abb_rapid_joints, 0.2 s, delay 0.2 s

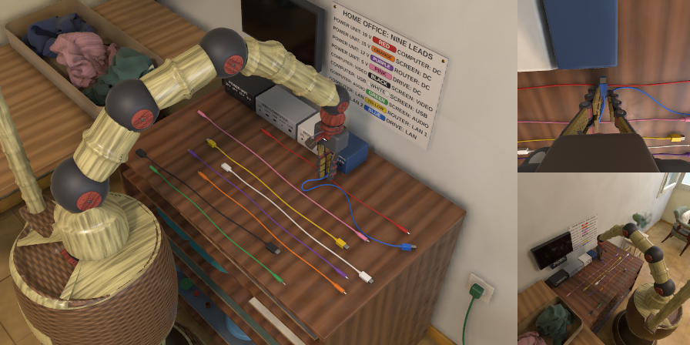R joints 13 44 22 69 0 46 -12, 712 -153 739, -1 0 -100, -1 -100 0, 14. Torso joints 135. Base. Camera -301 -990 2063, 46 53 -71, 73 -68 -2
MoveAbsJ [12.7,43.6,21.8,69.5,0.0,45.6,-12.1], vmax, fine, tool0;
g_MoveTo 13.7;
Set_torso [135.4];
Set_base [0.0,0.0,0.0];

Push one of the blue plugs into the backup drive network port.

MoveAbsJ [12.6,44.5,21.4,68.3,0.1,45.9,-12.2], vmax, fine, tool0;
g_MoveTo 4.3;
